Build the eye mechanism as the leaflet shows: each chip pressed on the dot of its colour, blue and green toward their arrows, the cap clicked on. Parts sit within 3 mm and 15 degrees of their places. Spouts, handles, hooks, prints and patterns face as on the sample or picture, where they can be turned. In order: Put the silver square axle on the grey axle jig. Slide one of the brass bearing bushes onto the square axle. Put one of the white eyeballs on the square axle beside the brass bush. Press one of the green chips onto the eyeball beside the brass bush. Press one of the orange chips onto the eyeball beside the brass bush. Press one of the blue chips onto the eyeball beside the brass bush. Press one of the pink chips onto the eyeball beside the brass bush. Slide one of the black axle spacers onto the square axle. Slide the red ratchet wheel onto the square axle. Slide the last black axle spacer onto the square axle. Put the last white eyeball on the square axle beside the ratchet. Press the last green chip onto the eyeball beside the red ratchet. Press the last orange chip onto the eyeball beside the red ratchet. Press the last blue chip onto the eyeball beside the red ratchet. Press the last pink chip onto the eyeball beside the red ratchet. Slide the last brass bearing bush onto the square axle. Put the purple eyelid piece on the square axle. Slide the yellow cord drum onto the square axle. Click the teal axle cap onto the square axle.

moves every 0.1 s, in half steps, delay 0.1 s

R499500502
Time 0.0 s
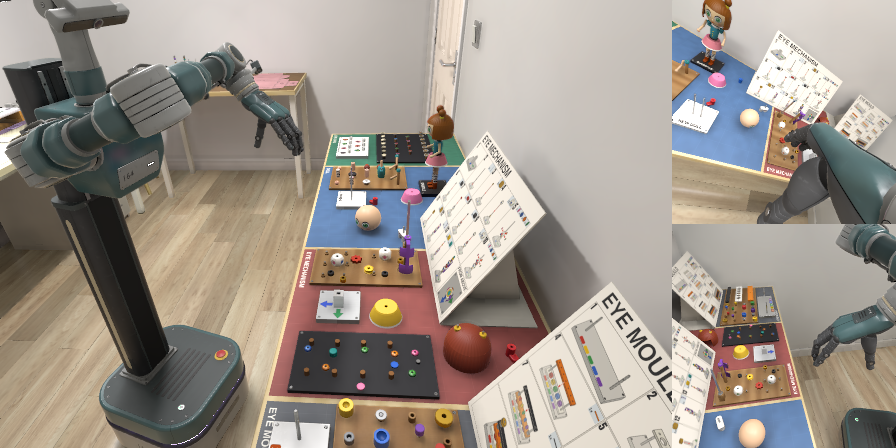C531 R458592498500600501594501465096t515488623i521606624m504606625r487607622l472604602e420543424

Rm500498500
Ri498500500m500481499r500489501l500498501
Ri496500500m500456485r500458494l502476507
Ri495500500m502445462r502437467l506446496
Rm502460457r503450448l507440468
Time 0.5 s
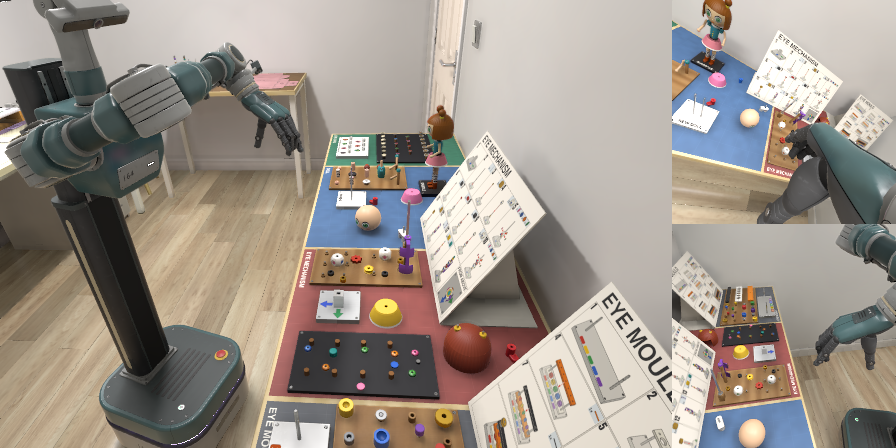C531 R458592498499600501594501465076t515488623i517605624m505552599r489549602l476561605e420543424

Ri498500500m502483470l505463455
Rr501497480l501490465
Rm500499494l500500486
Rm500500495r500501495l500501494
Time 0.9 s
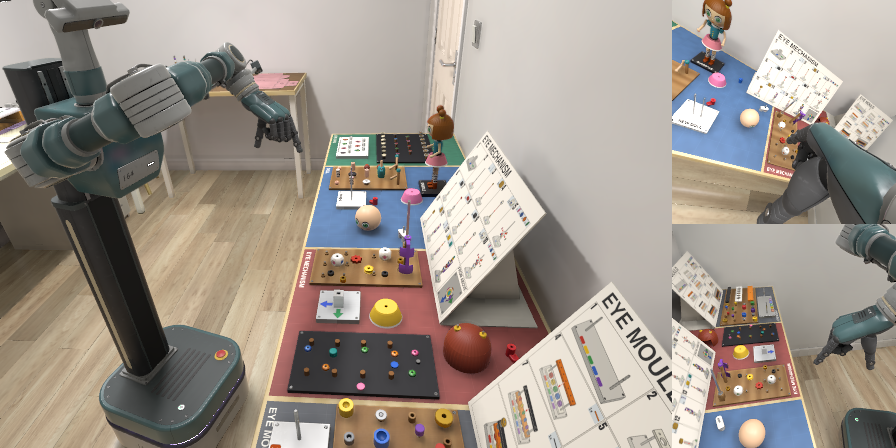C531 R458592498500600501594501465072t515488623i515605624m506543578r490539570l478539563e420543424

R499496502
R499486502r500500498e500488500
R499472502r500500499e500474500
R496460502e500462500
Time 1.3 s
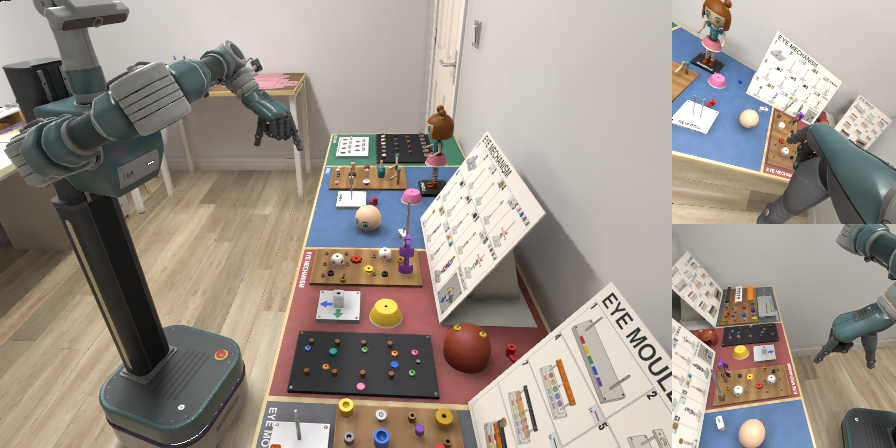C531 R459589498500600501594501465072t515488623i515606624m506543574r490540567l479539560e420540424

R496452502e500456500
R499448502e500452500
R499450502e500454500
R499454502e500456500
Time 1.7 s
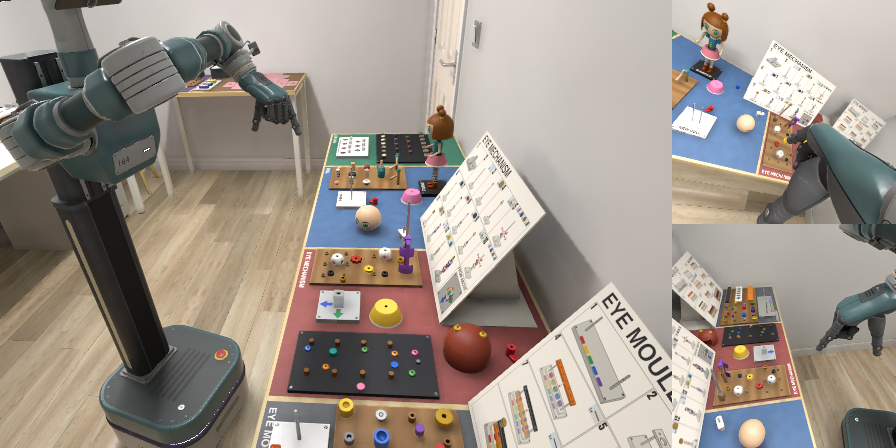C531 R458578498499600501594501465072t515488623i515606624m506543574r490540566l479539560e419531424

R499456502e500458500
R499456502e500458500
R499458502e500460500
R498460503e501462498
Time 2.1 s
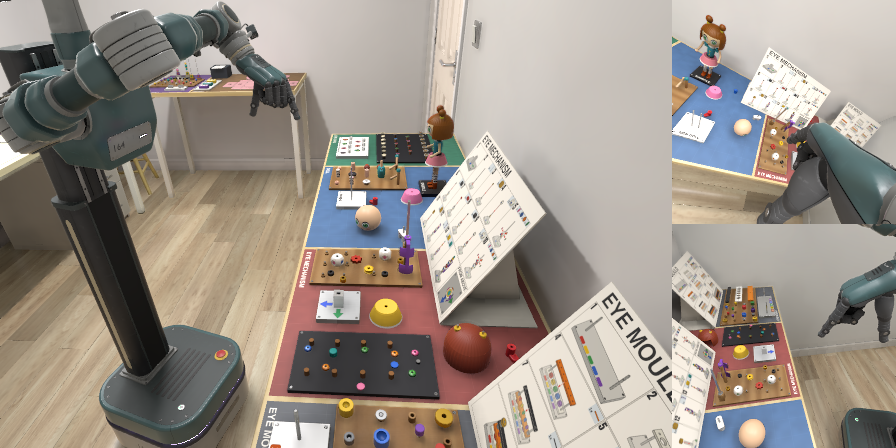C531 R459569498499600501594501465072t515488623i515606624m506543574r490540566l479539560e419521424

R498458503e501460498
R496456502e501458498
R497456500e501456498
R499454502e500456500
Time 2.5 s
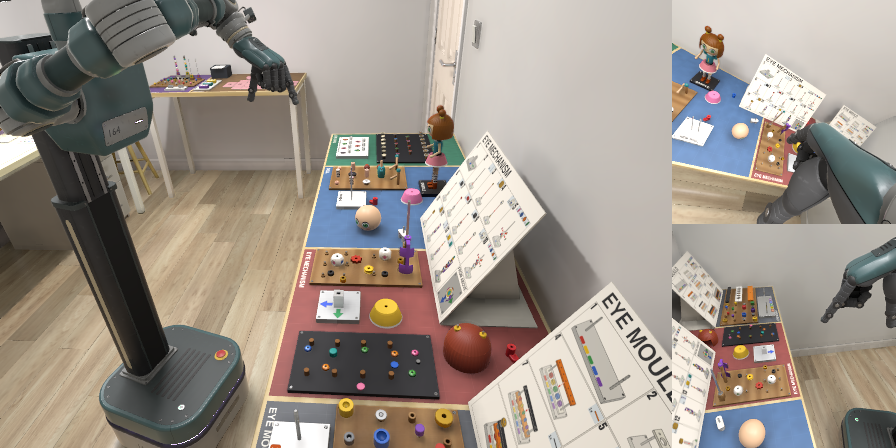C531 R458561498500600501594501465072t515488623i515606624m506543574r490540566l479539560e419512424

R499458502e500458500
R499466502e501462498
R499478502e504472498
R499488502
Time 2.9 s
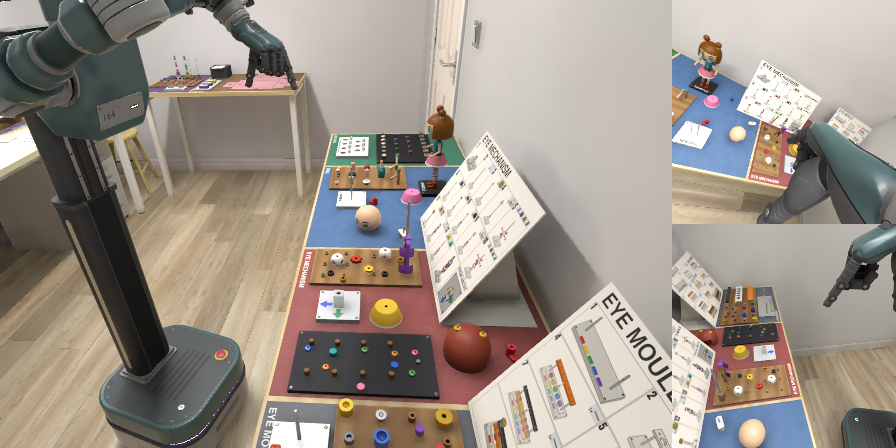C531 R458553498500600501594501465072t515488623i515606624m506543574r490540566l479539560e420504424

hold
hold
hold
hold
hold
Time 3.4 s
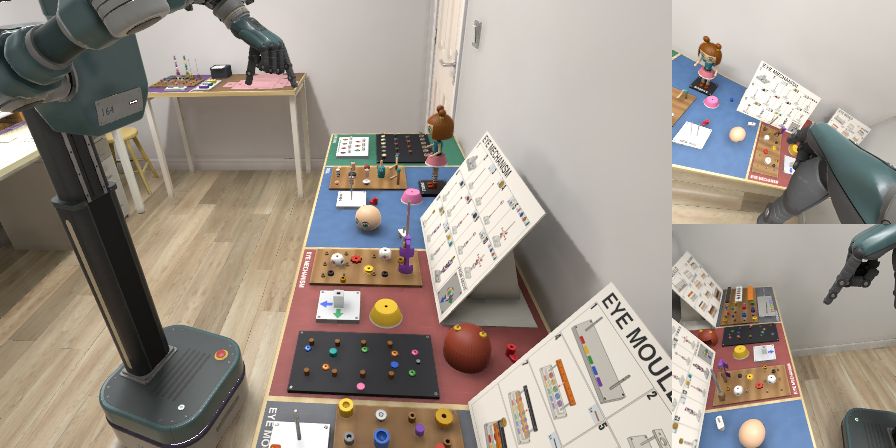C531 R458553498500600501594501465072t515488623i515606624m506543574r490540566l479539560e420504424

B505500504
B513499510
B524498518
B533497524
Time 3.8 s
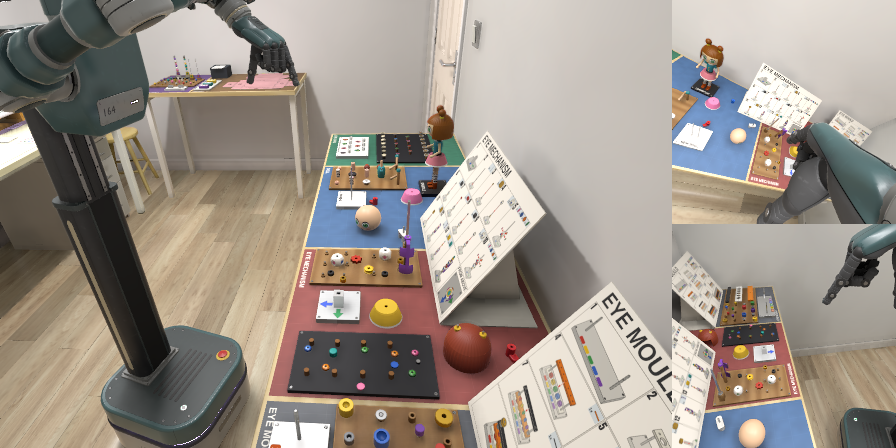C531 R463553500500600501595500469072t515488623i515606624m506543574r490540566l479539560e426504424

R503502500 B540497530
B545497534
B549497538
B551497539
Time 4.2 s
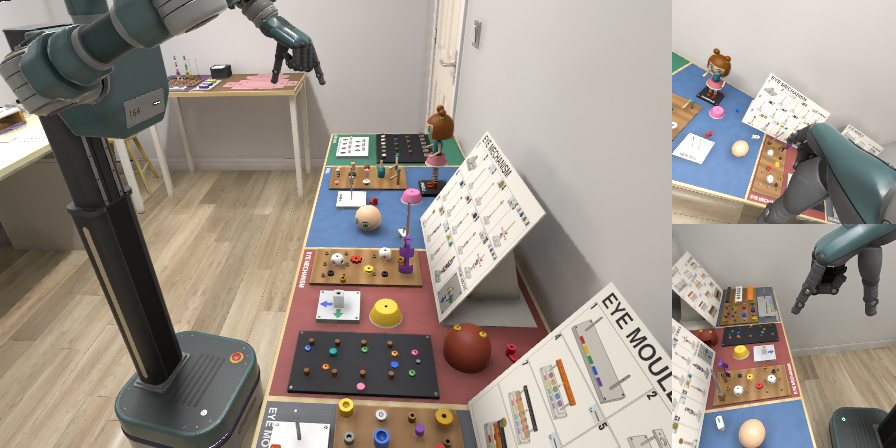C531 R480553504499600501598501478072t515488623i515606624m506543574r490540566l478539560e449504425

B551497539
B549497537
B545497534
B539497529
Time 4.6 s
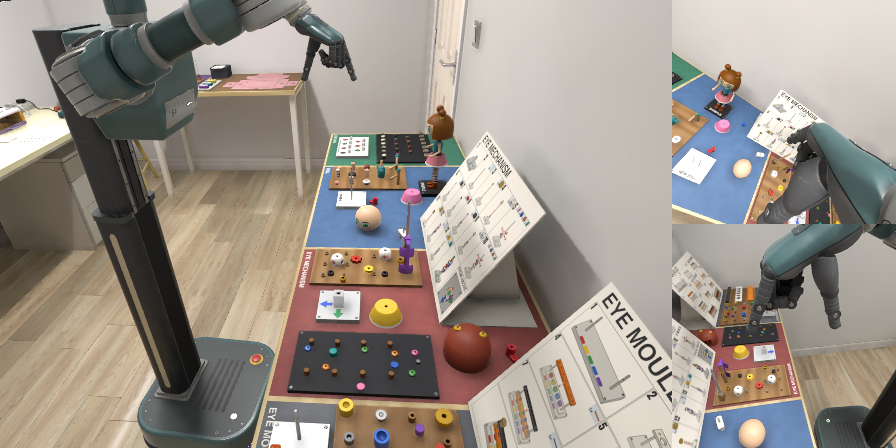C531 R497553510499600501599501489072t515488623i515606624m506543574r490540566l479539560e475504428

B531498523
B522499517
B513499510
hold
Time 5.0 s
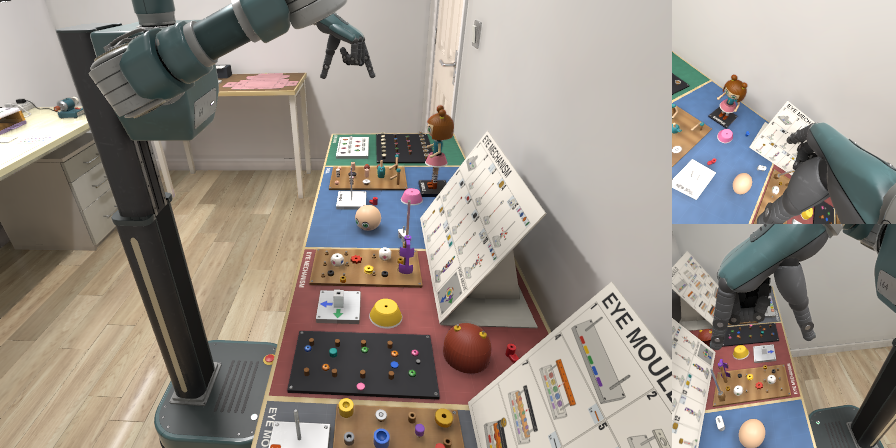C531 R504553513499600501600501493072t515488623i515606624m506543574r490540566l479539560e487504431

hold
hold
hold
hold
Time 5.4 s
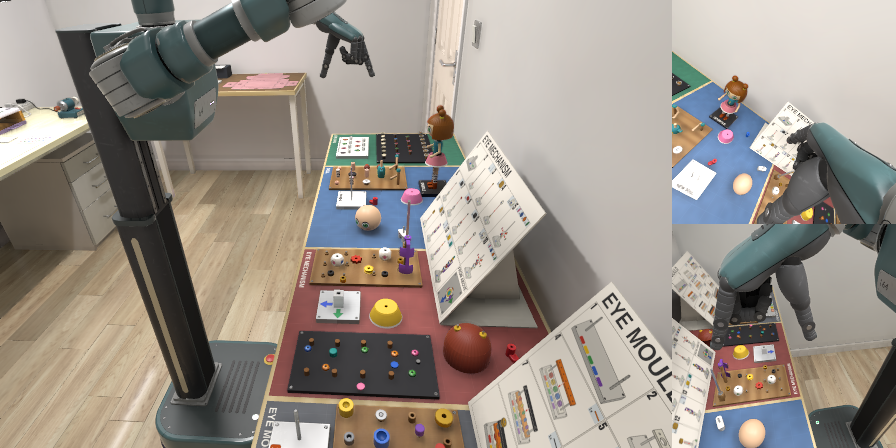C531 R503553513499600501600501493072t515488623i515606624m506543574r490540566l479539560e487504431

hold
hold
hold
R507516480503500500500t500502500i500499500
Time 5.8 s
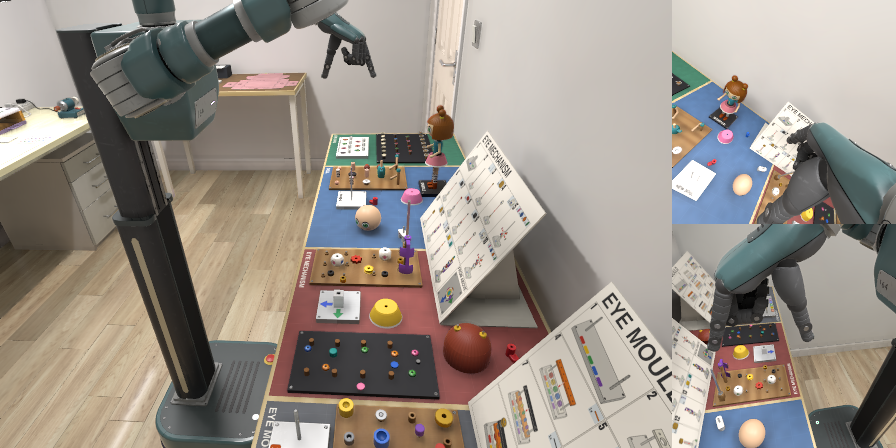C531 R504553513499600501600501493072t515488623i515606624m506543574r490540566l479539560e487504431

R518536459507500498500t500507502i500493502
R529554434510502497500t500512501i500488501
R532562421511502496500t500513500i500485497
R531566416512502497500t500511496i500488494
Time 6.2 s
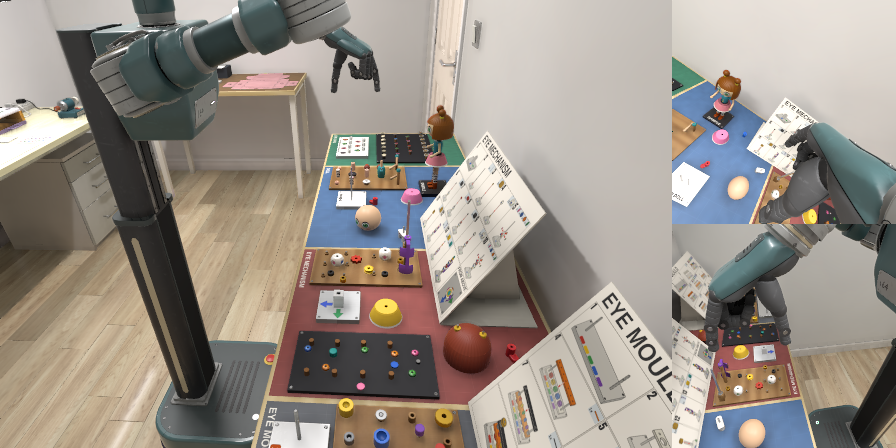C531 R509563501501600507600499492053t515500625i515592625m506543574r490540566l479539560e488511416

R531564416512500497500t500509491i500489486
R530564417511500496500t501512484i501489486
R530566417511502496500t501510486i501490490
R530570420511502496500t501511491i501490496
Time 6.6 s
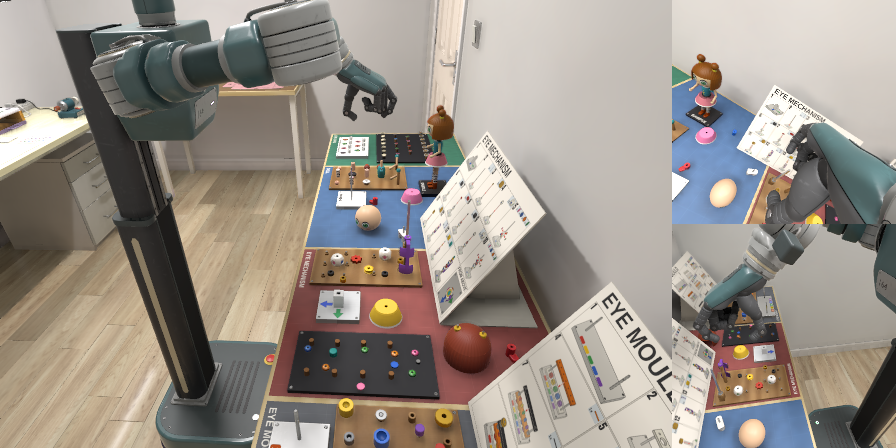C531 R517579481504599517600497491029t517516608i516575608m506543574r490540566l479539560e483523395

R530572423510500497500t501511497i501491499
R530578427508500496500t500506499
R530582433509502494500
R532588444509502494500
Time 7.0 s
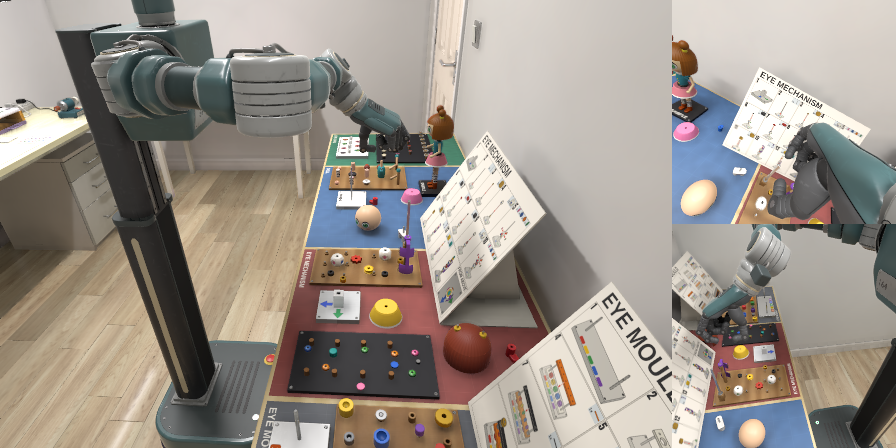C531 R524595466507597523599495490017t517523606i517568608m506543574r490540566l479539560e474535379

R533592452508500496500
R533598462508500496500
R533600472508500496500
R532602484505500496500t500498500i500498499
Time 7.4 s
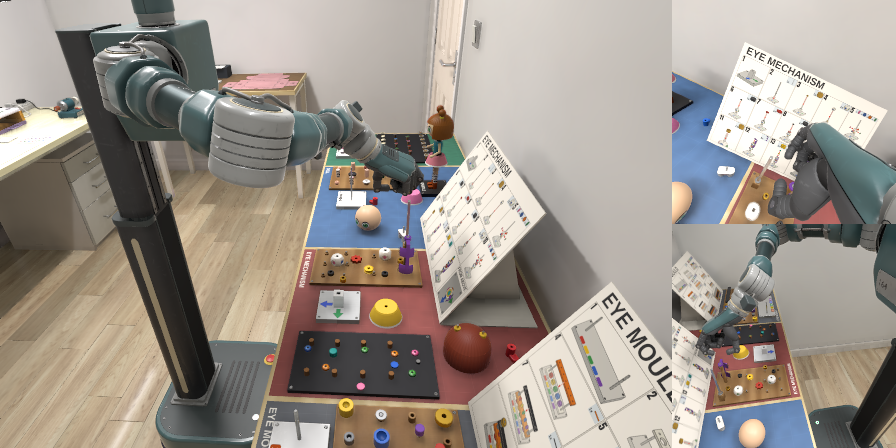C531 R532616459509595529599494490017t517523606i517568608m506543574r490540566l479539560e469547374

R532598494505500496500t500504498i501492496m500500498r500500498l500500498e504550515
R526582505t500501500i500501500m500501500r499500500l501500500e509544522
R518560509t501502500i500501501m500500501r500500501e509538522
R508532509t500501501i499504502r500500501l500500501e505524514
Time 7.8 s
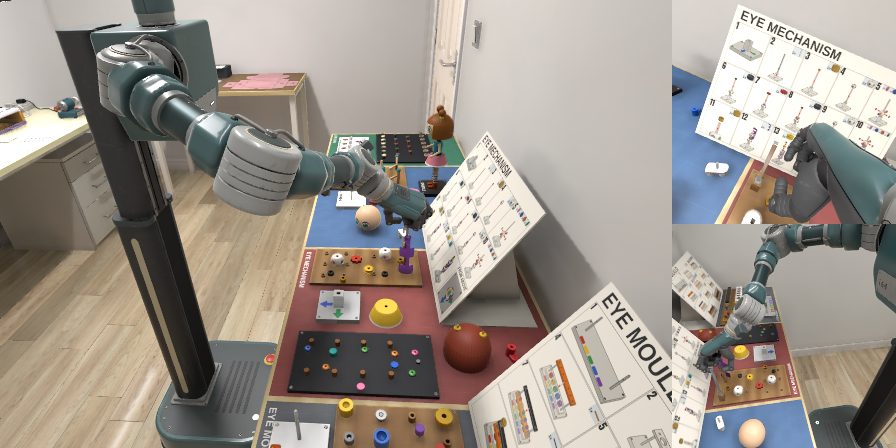C531 R537631459510595531599493491015t517525606i518566607m506544574r490540566l479539559e470557378

Re502506504
Rt500501500
hold
hold
hold
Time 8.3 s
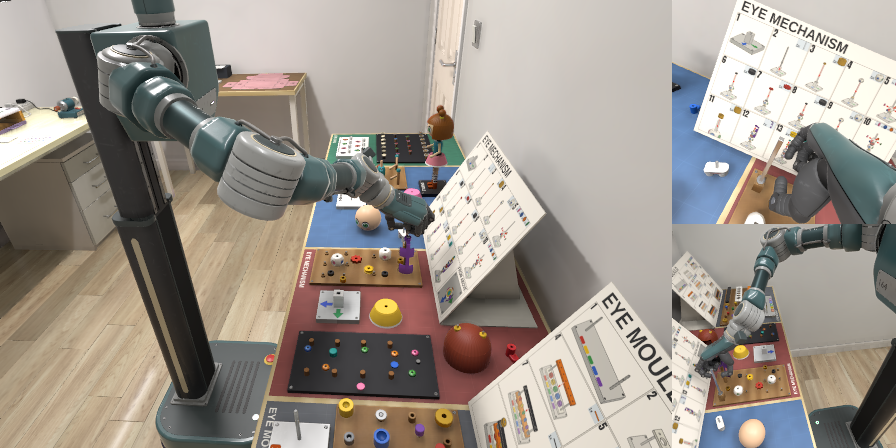C531 R537632460510595531599493490014t517526606i517567608m506543574r490540566l478539560e471558378

R498498503
R496498505
hold
R498498503
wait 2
R499502504t500502500
R500506510t501506498i501495498m500500499r500500499l501500499
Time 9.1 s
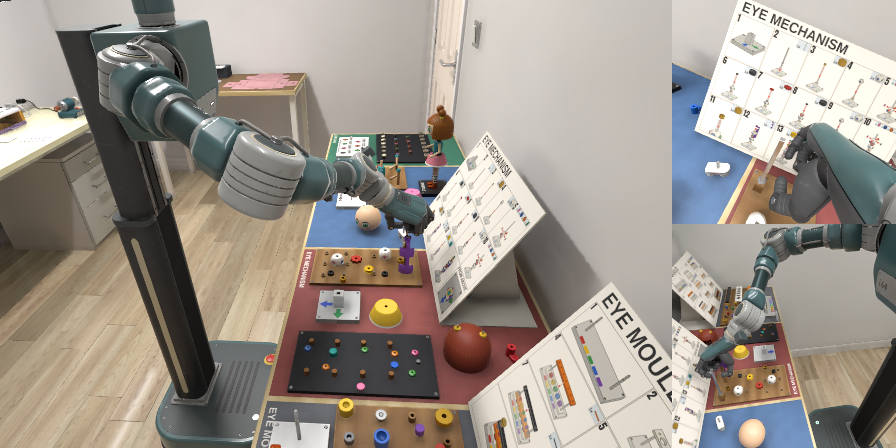C531 R537632460510595531599493490014t517526606i517567608m506543574r490540566l478539560e471558379

R501510516t500502500i500498500m500501500r500501500l501500500
R501512518t500503499i500496499m500500499
R498512519t501510497i502490496m500500497r500500498l500500498
R498512519t500499500i500499500m500500501r500499500l499500500
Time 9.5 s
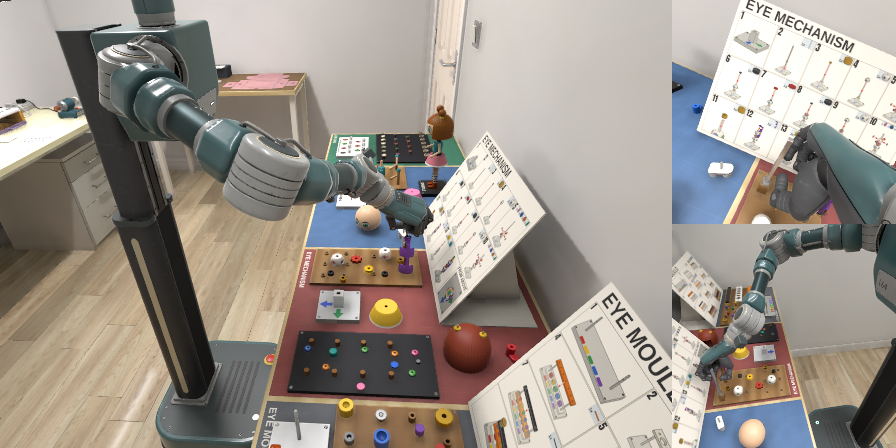C531 R537634463510595531599493490008t517531605i518564607m506543573r490541566l479539559e472560381

R500508513t501504499i501495499m500500499r500500499l500500499
R498504509t500495503i499505503m500500502r500500501l500500501
R498502506
Rt499496501
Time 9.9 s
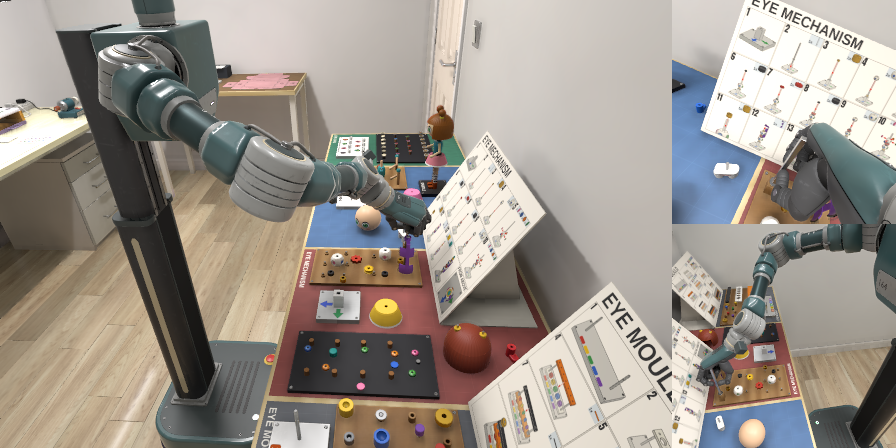C531 R537636465510595531599493490006t518532606i518562607m506543574r490540566l478539559e473561383

hold
hold
hold
Rt500505500i500495500
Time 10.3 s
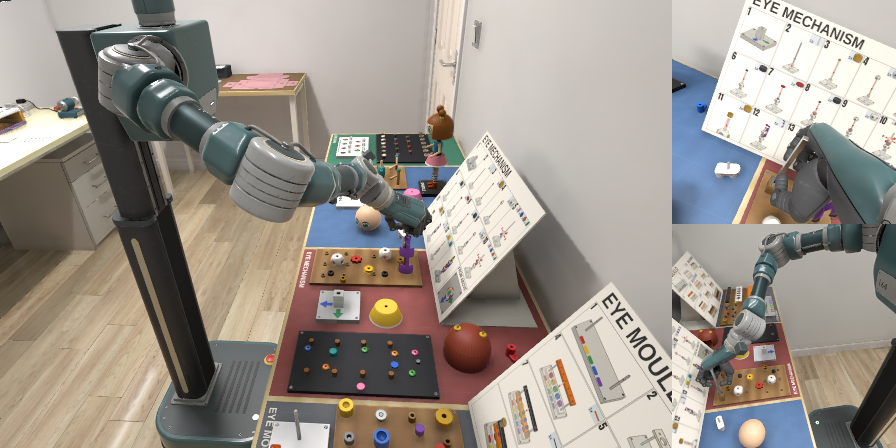C531 R537636465510595531599493490008t517530606i518564608m506543574r490540566l478539559e473561383

hold
Ri500495500
Ri501495500
Ri501495500
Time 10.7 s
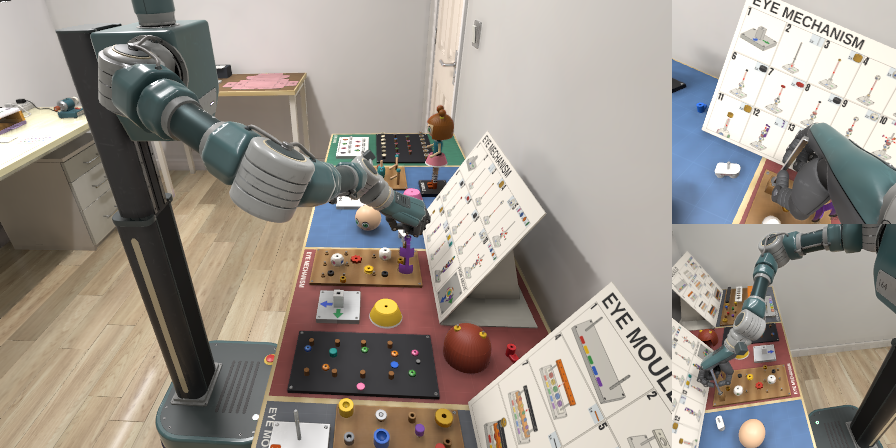C531 R537636465510595531599493490001t517535606i518559608m506543574r490540566l478539559e473561383

Rt500501500i501494499
Rt500502500i500495499
Rt500499500i500499499
Rt501502498i501498498m500500499r500500499l501500499
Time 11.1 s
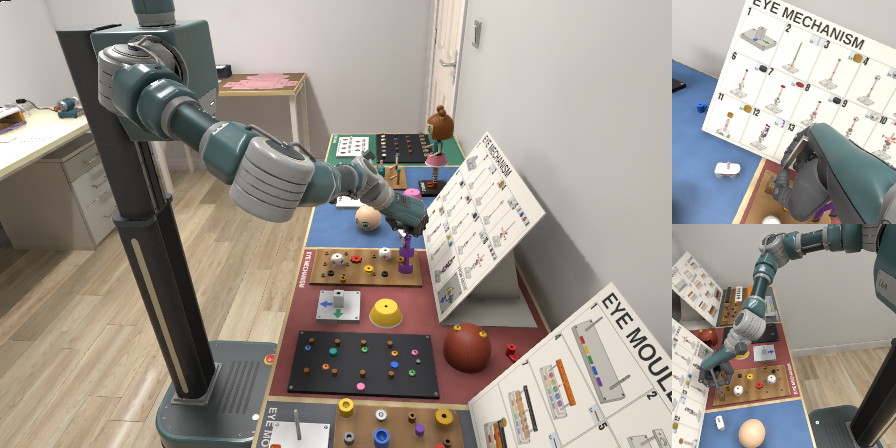C531 R537636465510595531599493490000t517536606i519554608m506543574r490540566l478539559e473561383

Rt501505497i501495497m500500497r500500497l501500497
Rt501506497i501494497
Rm500500497r500500497l501500497
Rt501507497i501494497m500500497r500500497
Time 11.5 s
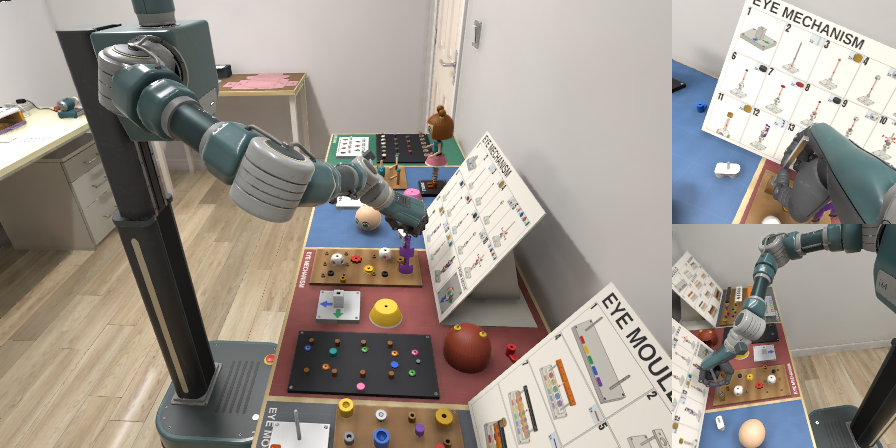C531 R537636465510595531599493490000t518536606i519553607m506543571r490540563l479539557e473561383

Rm500500497r500500497l500500498
Rm500500497r500500497l500500498
R499492502
R499476502m500500497r500501497l500501498
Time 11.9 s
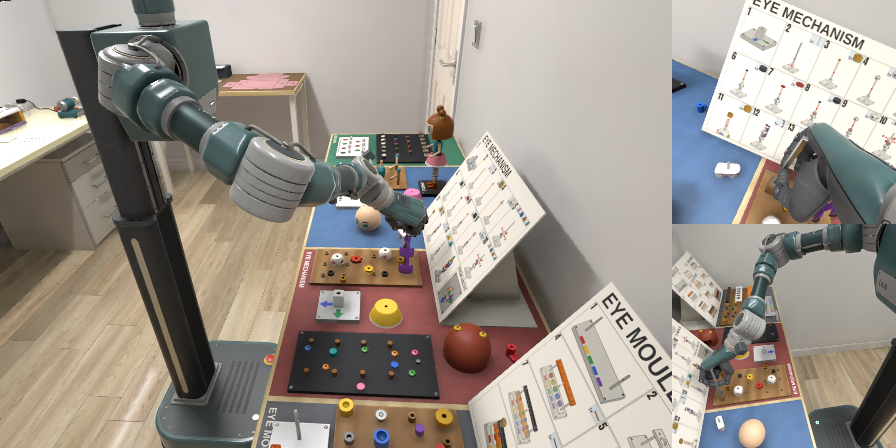C531 R537636465510595531599493490000t518536606i519553608m506543567r491540559l479539554e473561383

R499460502501498498500
R497450500504498498500m500500497l500501498
R489440492508498499500m500501498r499501499l500501499
R471430476515496496500
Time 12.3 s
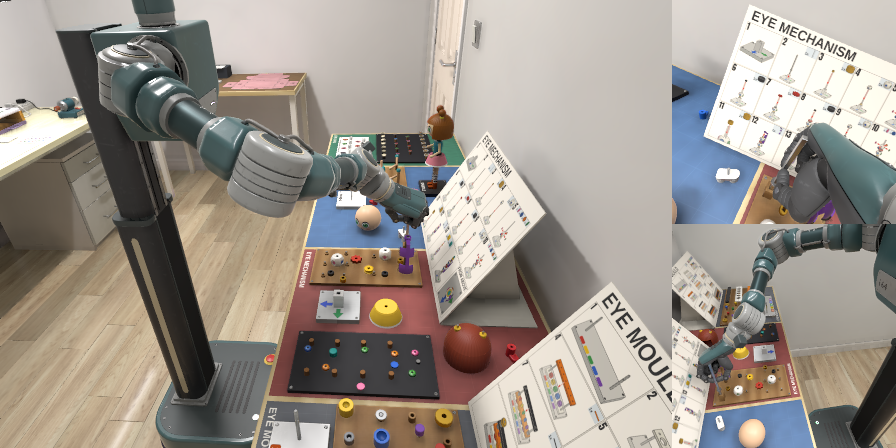C531 R537628465511594533599492491000t518536606i519553608m506543564r491541557l479541552e472556379

R452432457522494494500
R433454440524494495500m500501499r500502499l500501499
R420480430521496496500
R417498428515496496500
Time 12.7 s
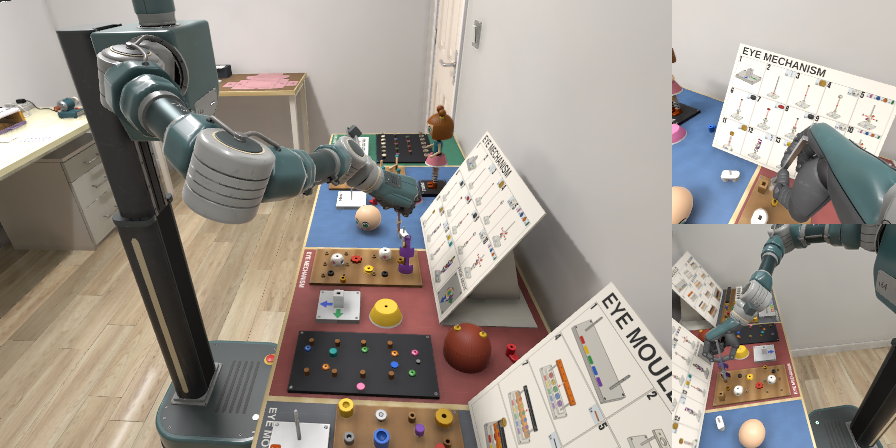C531 R527616455512588546599490493000t518536606i519553608m506545563r490542556l478542551e453553363

R420510427510498497500e383502442
R424516425e381508456
R428518423499500502500e380502463
R429520422493500502500e390490473
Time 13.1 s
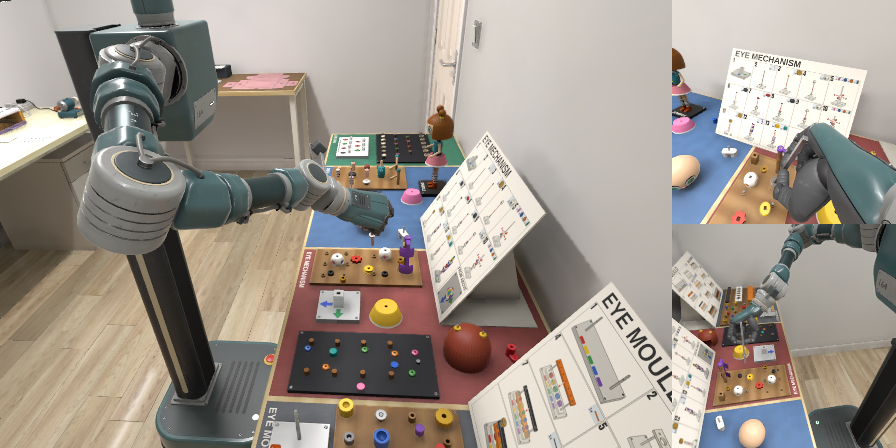C531 R510618439513585552599488493000t518536606i519553608m506545563r490543556l478542551e429553352

R435522424485502504500e408476479
R441524428476506505500e430474487
R455522444472506507500e454486495
R472522467475506506500e476504499
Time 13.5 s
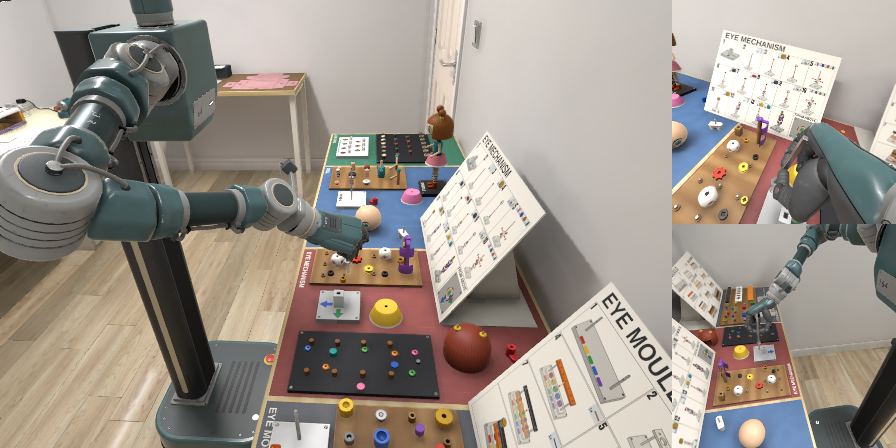C531 R498623422512591541599490492000t518536606i519553608m506545563r490543556l478542551e414550349

R488516486484504505500e493512502
R497508498
R499502502497500500500
hold
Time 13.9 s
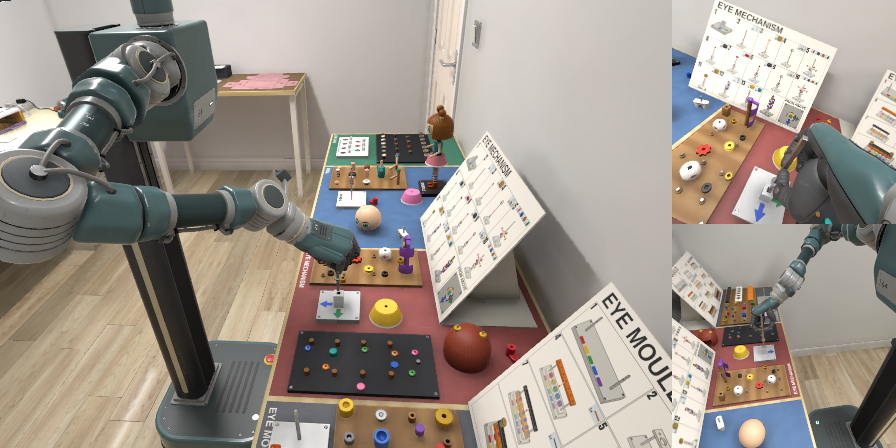C531 R495626419510594531599492490000t518536606i519553608m506545563r490543556l478542551e413551350

hold
hold
hold
R498502506e494508501
R497506508498502499500e488522503
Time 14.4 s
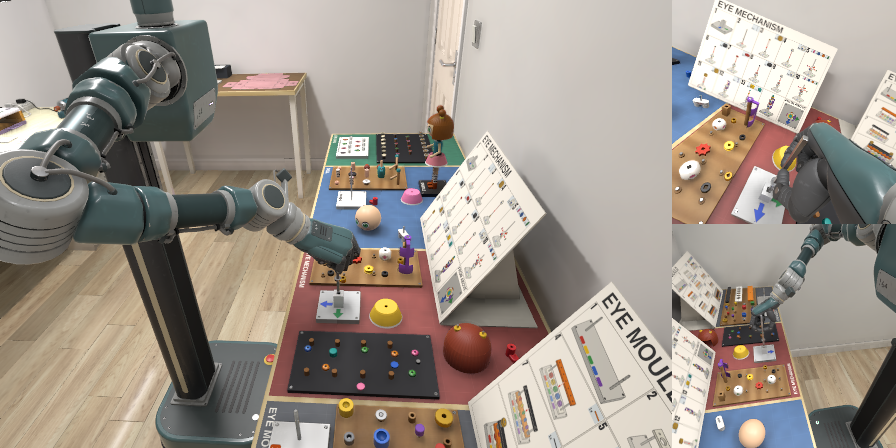C531 R495626419511594531599492490000t518536606i519553608m506545563r490543556l478542551e413552350

R496508505e488520503
R496508502e490512503
R499508502e492510501
R499508502e493506500
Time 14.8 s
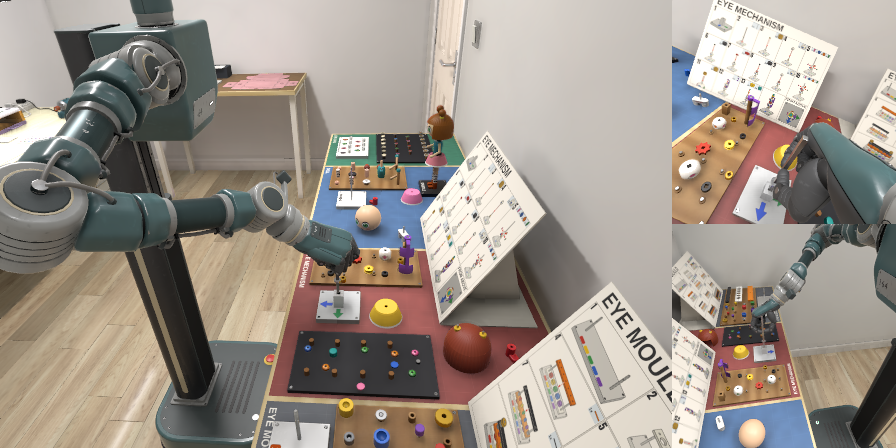C531 R495628419511595530599492489000t518536606i519553608m506545563r490543556l478542551e411557351

Re497502500
hold
hold
hold
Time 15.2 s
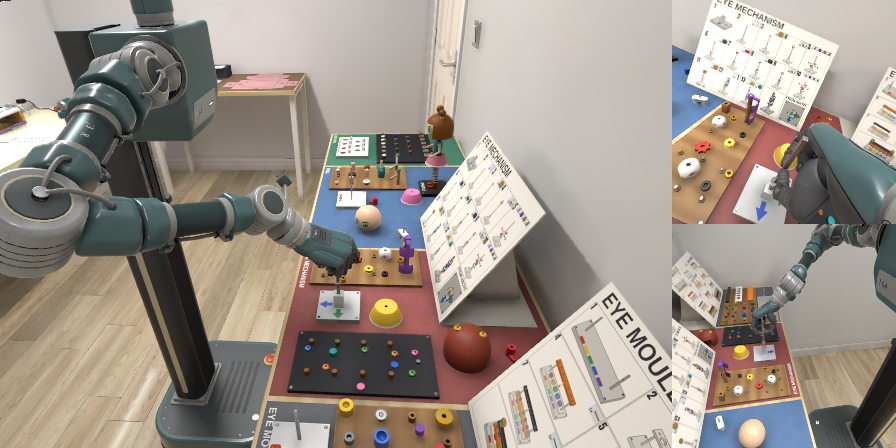C531 R495629419511595530599491490000t518536606i519553608m506545563r490543556l478542551e411557351

R498514503e489518504
R498528503e480538510
R498532503e478544513
R499524502e482534511
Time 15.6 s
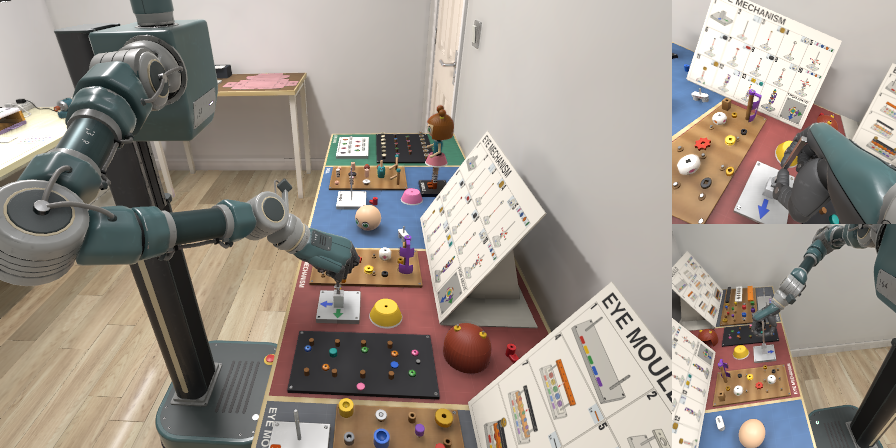C531 R495634419511595530599491489000t518536606i519553608m506545563r490543556l478542551e408564353

R499514502e491516506
Re497502500
hold
hold
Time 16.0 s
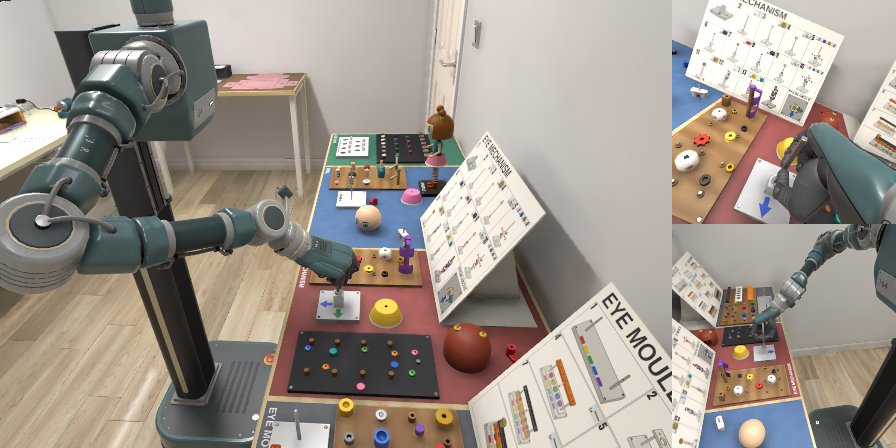C531 R495635419511595530599491489000t518536606i519553608m506545563r490543556l478542551e407566354

R499498502t500504498i501497498
Rt501500500i500499500
Rt500499500i500501500
R497498500t500498500i500502500
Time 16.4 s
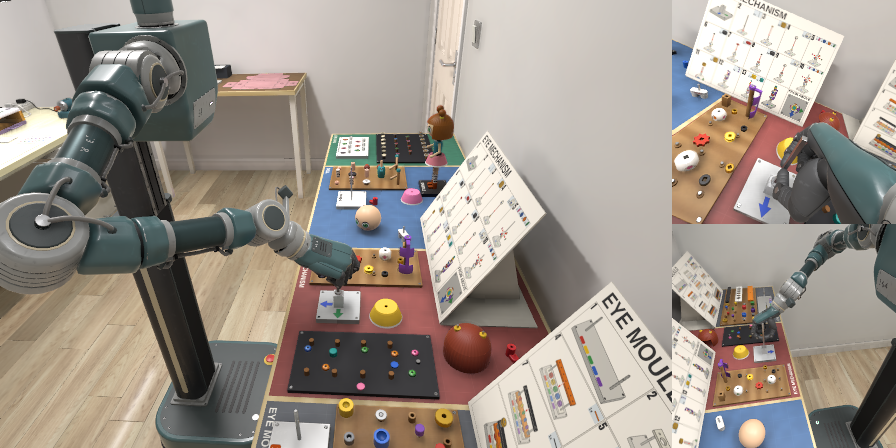C531 R495635419511595530599491489000t518535606i519554608m506545563r490543556l478542551e407566353

Rt500498500i500503500
R499498502t500497500i500503500
Rt500494500i499508499m500499504r500499504l500498503
Rt500497500m500498507
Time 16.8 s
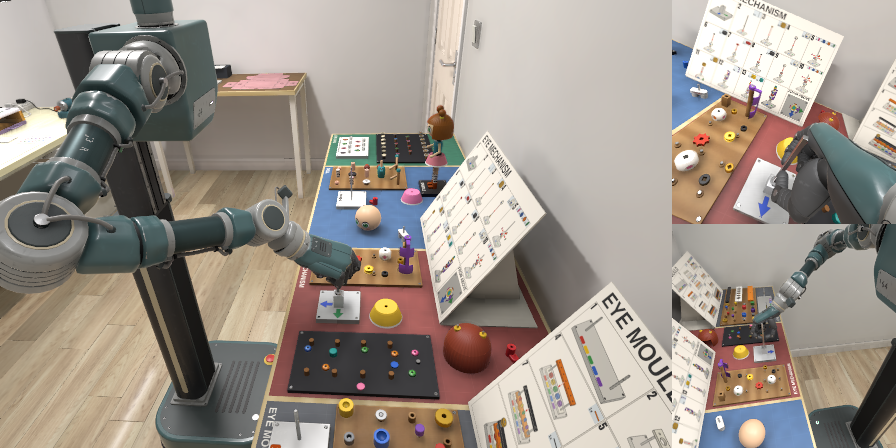C531 R495635419511595530599491489007t518530606i519561608m506544565r490542558l478541552e407566353

Ri499505500m500498507r500497504l501498506
Rt500499500i499503500m500500506r500499505l501500504
R497498490i499502500m500500505r500499505l501500502
R496494475499500502500r500500504l500500502
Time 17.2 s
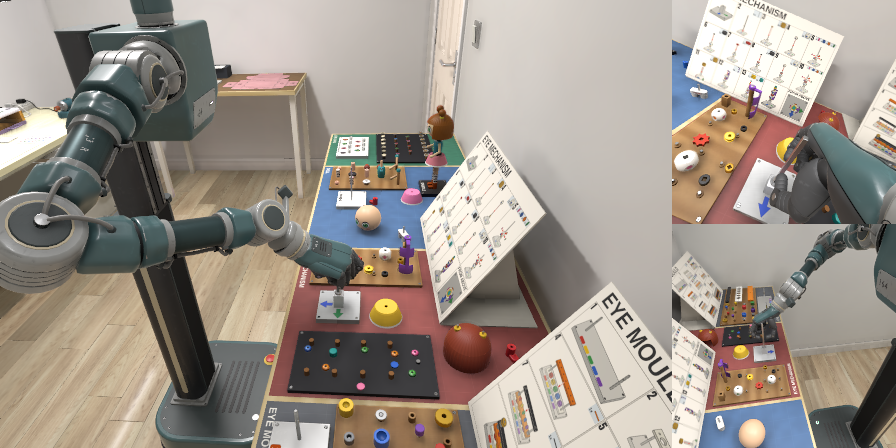C531 R495635417511595530599492489010t518529606i518565607m506543573r490540564l479540557e407565353

R495490464500508507500i500501500m500500502
R496484462499520512500l500500502
R498478469498528516500r500500501
R502472474496532519500
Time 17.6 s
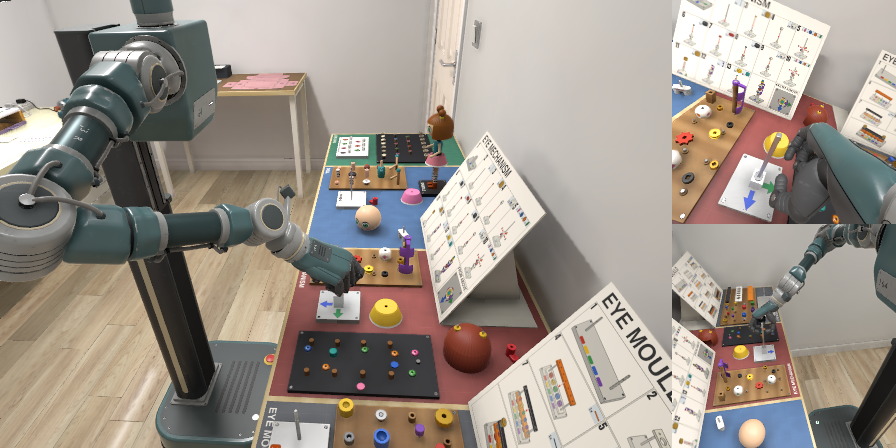C531 R494632410508596528597499478011t518529606i518566608m506543574r490540566l478540559e407558351

R505466484496534519500l501499501
R506464489496534519500
R505462496496532519500
R506462499494534518500
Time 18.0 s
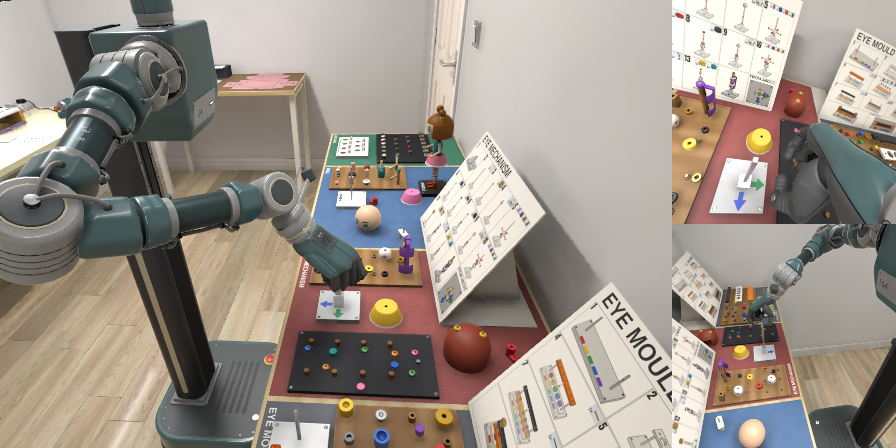C531 R496624407500597525587512452011t518529606i518566608m506543574r490540566l479539560e411562352

R506462505492534517500
R506462509492534517500
R506462512492534517500
R505464514492536517500
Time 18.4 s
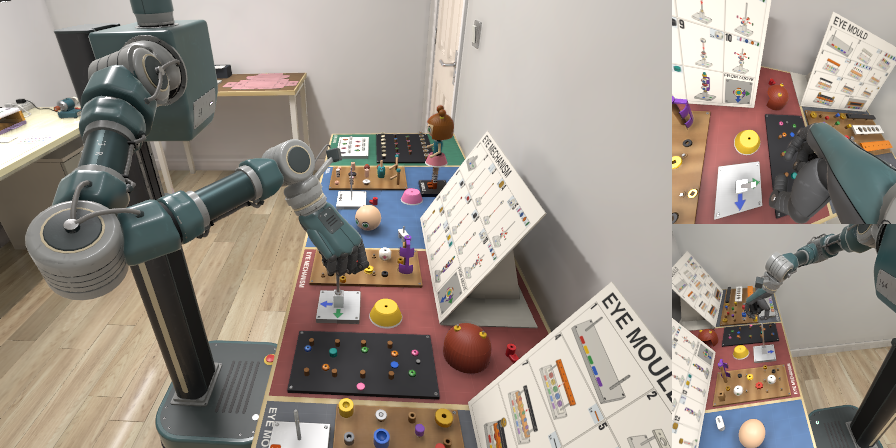C531 R497617408494598521573519434011t518529606i518566608m506543574r490540566l479539560e421573357

R505464516492536514500e571522526
R506466519492534514500e576500522
R506470519492534514500e575486516
R503476522493530512500e573462510
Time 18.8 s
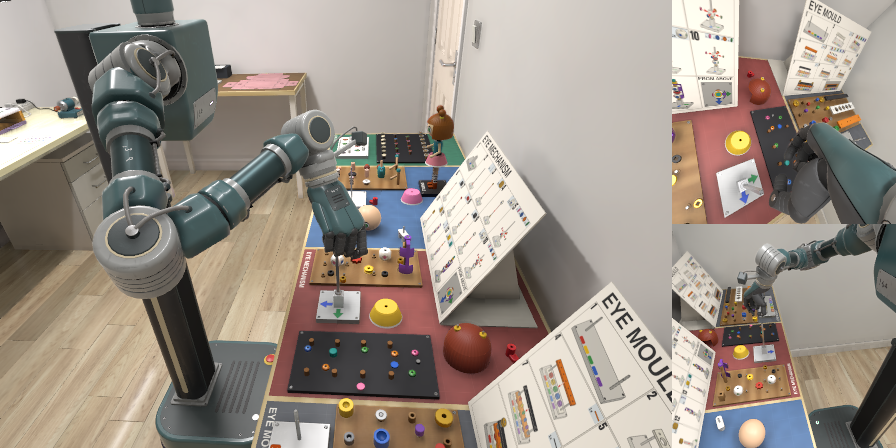C531 R498610412489598518549521416011t518529606i518566608m506543574r490540566l479539560e437575363

R503478522494528511500e571424496
R502476524494530511500e574404498
R502476524493534510500e574402508
R502480527492536511500e570412517
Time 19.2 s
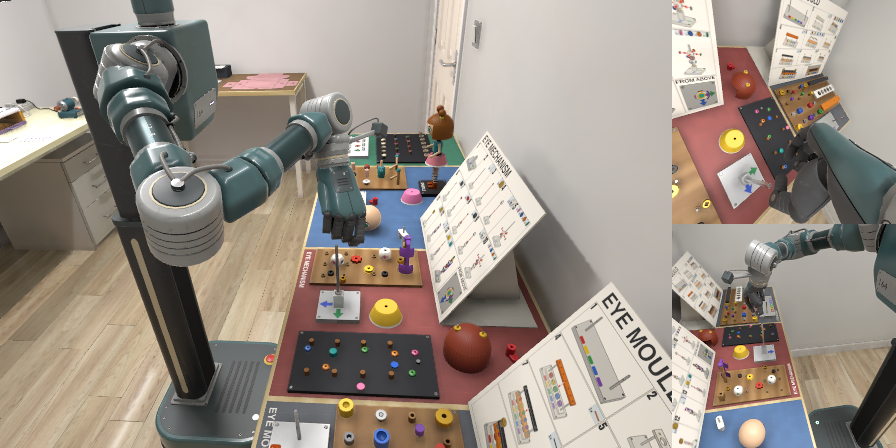C531 R499606416485598516531520407011t518529606i518566608m506543574r490540566l479539560e452558363

R501482528492536511500e564424525
R500486530493536510500e554440528
R497490530493538510500e547456530
R497496530493538510500e543464532
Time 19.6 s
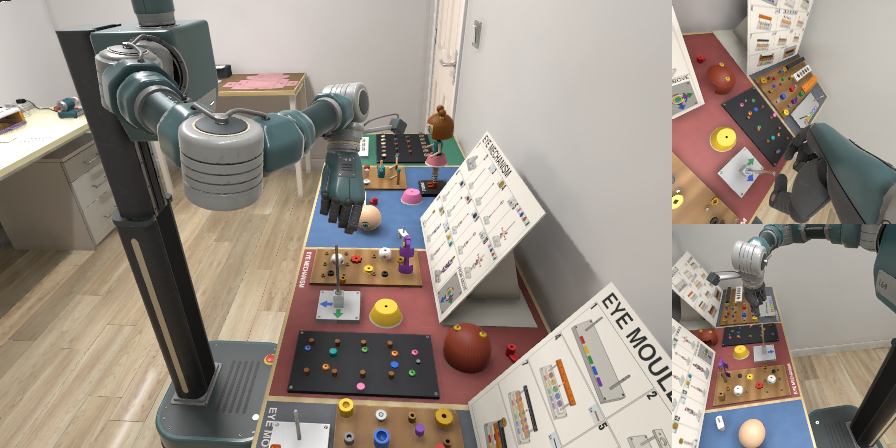C531 R499603421482597515504516401011t518529606i518566608m506543574r490540566l479539560e464545369

R498502533494536508500e539476534
R496508535494536508500e536480535
R494516535494536508500e535478536
R495522534495538506500e532472534
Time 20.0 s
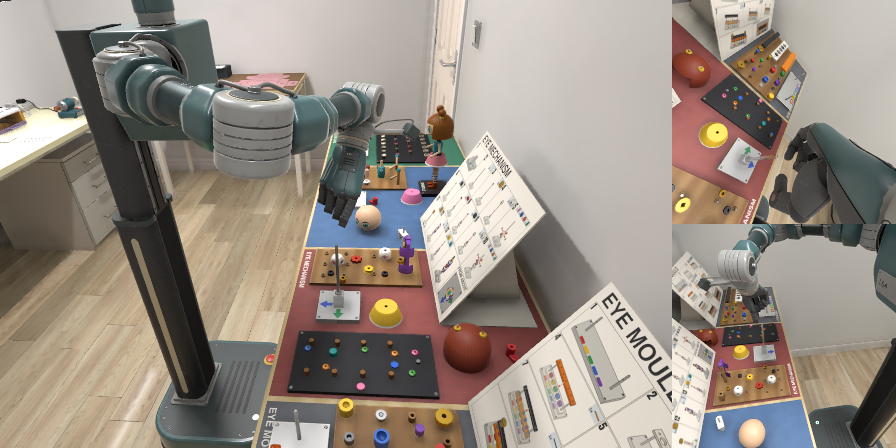C531 R498606429480597515473510404011t518529606i518566608m506543574r490540566l479539560e473540377

R495530534495538506500e531476536
R493540532495538506500e528484533
R492550531496538505500
R492562531496538505500e523506532
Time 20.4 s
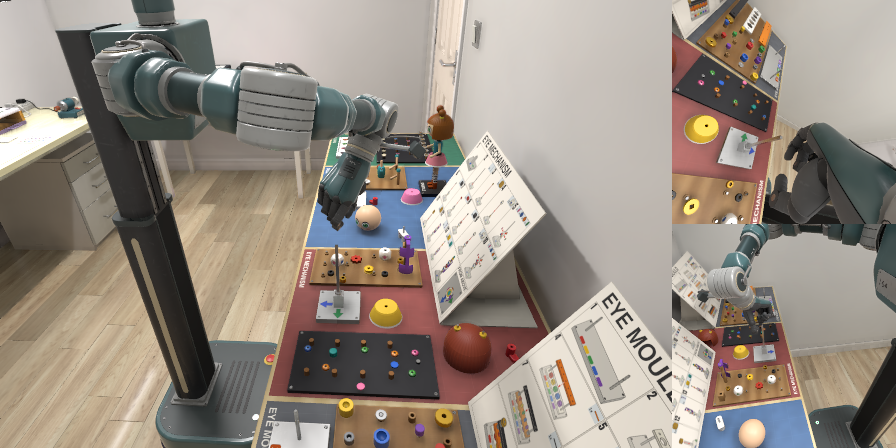C531 R497613435481597517450506413011t518529606i518566608m506543574r490540566l479539560e478538384

R491574528496538505500e522518534
R495584524498538503500
R494596521498536503500
R495602516499536502500
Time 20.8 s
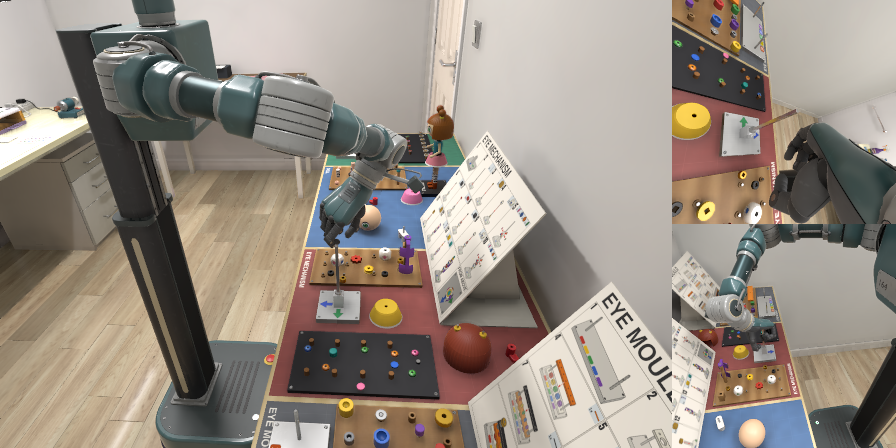C531 R496631440483596520428502430011t518529606i518566608m506543574r490540566l479539560e482545391

R496600512499534502500
R495584506500528500500e491564508
R495562504500520500500
R496530502
